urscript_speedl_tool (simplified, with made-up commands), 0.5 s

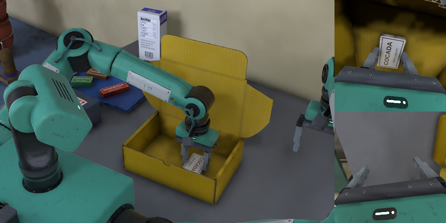R 360 622 722, 0 100 0, -87 0 49, 110. L 83 806 898, 0 100 0, -87 0 49, 56. Base. Camera 838, 0 57 82, 100 0 0

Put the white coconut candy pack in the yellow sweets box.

right: speedl(in_tool([0.000, 0.000, 0.000, 0.00, 0.00, 0.00]), a=5)
right: rq_move(0)
left: speedl(in_tool([0.000, 0.000, -0.001, 0.00, 0.00, 0.00]), a=5)
left: rq_move(101)
set_base([0.000, 0.000, 0.000])
